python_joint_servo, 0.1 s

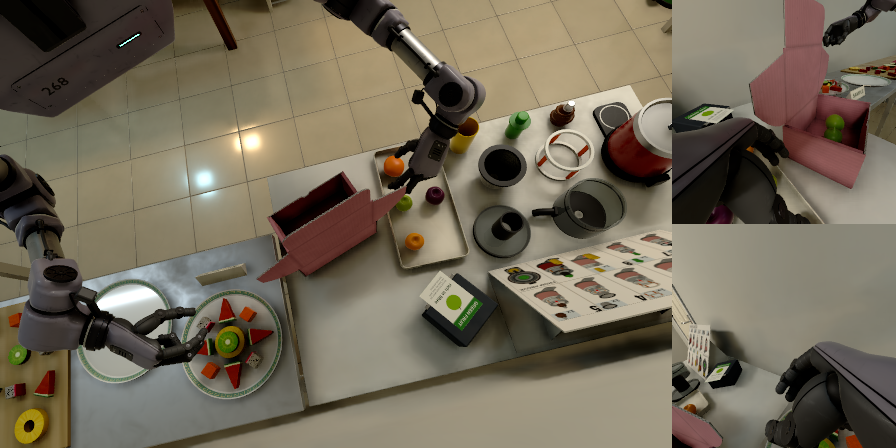R joints -16 16 131 48 -62 30, 403 -165 247, 3 77 -64, 100 -4 0, 31, tips 15 24 124, 22 69 125, 5 69 125, -11 40 66, -27 38 60. L joints -3 42 86 91 -80 -43, 345 371 107, -37 -39 -84, -71 70 -1, 70, tips 15 -4 125, 24 -89 126, 5 -89 126, -11 -41 66, -27 -38 60. Torso joints 559. Base. Camera 625 90 938, -30 10 -95, 58 80 -10
right.servo_j([-0.280, 0.286, 2.284, 0.836, -1.081, 0.524])
right.gripper.move(0.031)
right.move_thumb(0.015, 0.024, 0.124)
right.move_index(0.022, 0.069, 0.125)
right.move_middle(0.005, 0.069, 0.125)
right.move_ring(-0.011, 0.040, 0.066)
right.move_little(-0.027, 0.038, 0.060)
left.servo_j([-0.061, 0.736, 1.507, 1.587, -1.397, -0.753])
left.gripper.move(0.070)
left.move_thumb(0.015, -0.004, 0.125)
left.move_index(0.024, -0.089, 0.126)
left.move_middle(0.005, -0.089, 0.126)
left.move_ring(-0.011, -0.041, 0.066)
left.move_little(-0.027, -0.038, 0.060)
torso.move(0.559)
base.move(0.000, 0.000, 0.000)

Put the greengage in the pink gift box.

right.servo_j([-0.280, 0.287, 2.283, 0.838, -1.081, 0.524])
right.move_thumb(0.015, 0.023, 0.125)
right.move_index(0.022, 0.069, 0.126)
right.move_middle(0.005, 0.070, 0.125)
right.move_ring(-0.011, 0.039, 0.067)
left.servo_j([0.227, 0.621, 1.167, 1.441, -1.632, -0.938])
left.move_thumb(0.015, -0.004, 0.124)
left.move_index(0.025, -0.089, 0.126)
left.move_middle(0.005, -0.088, 0.126)
left.move_ring(-0.012, -0.041, 0.066)
left.move_little(-0.027, -0.038, 0.059)
